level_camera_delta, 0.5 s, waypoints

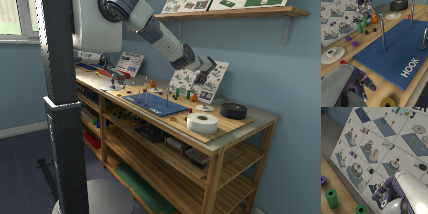R 234 311 1329, -41 90 15, 33 0 94, 21, tips 15 22 125, 15 72 126, 6 43 74, -10 40 66, -22 39 60. L -265 346 1336, 7 90 -43, -99 0 -17, 29, tips 15 -16 124, 15 -77 125, 6 -44 74, -10 -40 66, -21 -39 60. Base. Camera 1208, 2 33 94, 100 -5 0

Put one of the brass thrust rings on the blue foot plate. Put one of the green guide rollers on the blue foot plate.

R489524504500501500499t500500499i499501500m500500500r500500500l500500499 L504528489499499500501t500500500i500500500m501500500r500500500l500500501 B500500500
